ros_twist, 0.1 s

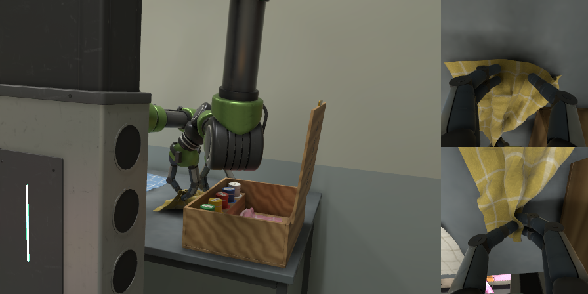R 448 49 853, 0 0 -100, 0 -100 0, 0, tips 0 -2 140, 12 9 145, -12 10 145. L 620 12 825, 0 1 -100, -4 -100 -1, 45, tips 0 31 146, 12 -30 146, -12 -30 147. Base. Camera -560 -438 1200, 92 35 -18, 36 -93 5

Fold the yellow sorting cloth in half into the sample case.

right_twist: {linear: {x: 0.000, y: 0.000, z: 0.000}, angular: {x: 0.00, y: 0.00, z: 0.00}}
right_gripper: {position: 0.000}
right_thumb: {thumb_x: 0.000, thumb_y: 0.000, thumb_z: 0.000}
right_index: {index_x: 0.000, index_y: 0.000, index_z: 0.000}
right_middle: {middle_x: 0.000, middle_y: 0.000, middle_z: 0.000}
left_twist: {linear: {x: 0.008, y: 0.002, z: -0.007}, angular: {x: 0.00, y: 0.00, z: 0.00}}
left_gripper: {position: 0.045}
left_thumb: {thumb_x: 0.000, thumb_y: 0.000, thumb_z: 0.000}
left_index: {index_x: 0.000, index_y: 0.000, index_z: 0.000}
left_middle: {middle_x: 0.000, middle_y: 0.000, middle_z: 0.000}
cmd_vel: {linear: {x: 0.000, y: 0.000}, angular: {z: 0.00}}
